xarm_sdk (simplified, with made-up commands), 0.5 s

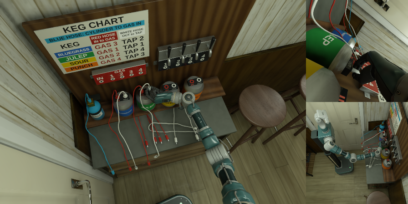R 761 -121 1026, 95 29 -10, -29 96 2, 10, tips 14 33 124, 24 58 124, 7 58 125, -10 43 56, -22 42 51. Base. Camera 237 80 2057, 39 -16 -91, -39 -92 0
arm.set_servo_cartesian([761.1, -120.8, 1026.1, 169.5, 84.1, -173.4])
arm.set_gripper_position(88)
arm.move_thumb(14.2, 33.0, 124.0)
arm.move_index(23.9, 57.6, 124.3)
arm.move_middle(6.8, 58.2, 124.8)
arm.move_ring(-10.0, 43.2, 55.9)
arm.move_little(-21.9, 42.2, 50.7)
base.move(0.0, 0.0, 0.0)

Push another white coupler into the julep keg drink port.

arm.set_servo_cartesian([761.8, -121.5, 1028.2, 165.2, 80.8, -177.2])
arm.set_gripper_position(131)
arm.move_thumb(14.1, 29.6, 124.2)
arm.move_index(24.2, 60.4, 124.8)
arm.move_middle(6.8, 61.3, 125.1)
arm.move_ring(-10.1, 43.4, 55.8)
arm.move_little(-21.5, 42.2, 50.5)
